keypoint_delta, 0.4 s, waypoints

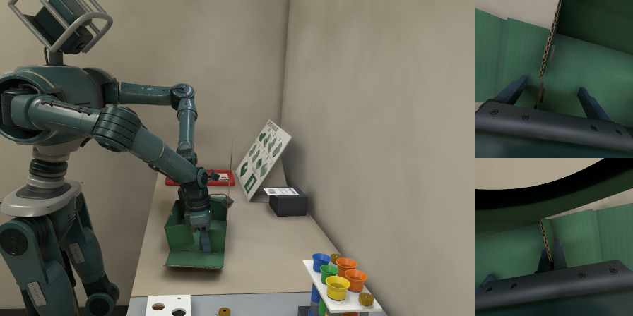R -61 536 1063, 20 98 -1, -1 -1 -100, 3. L -107 537 1266, 21 98 0, 1 0 -100, 99. Base. Camera 1403, 1 24 97, 100 -5 0

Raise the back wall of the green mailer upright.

R506508501493502505494502496 L492501510514496514514495488 B500500500
